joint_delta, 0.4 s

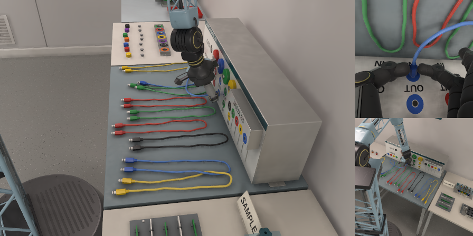R joints 13 75 -15 100 -40 -28 -43, 711 -264 898, 44 -5 -90, 30 95 10, 12, tips 0 -19 158, 30 94 176, 0 17 162, -30 94 176. Torso joints 858. Camera 34 -1026 1566, 44 65 -62, 84 -54 3

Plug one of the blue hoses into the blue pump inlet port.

R487502494516517485491503t500499500i500516492m500501499r500518491
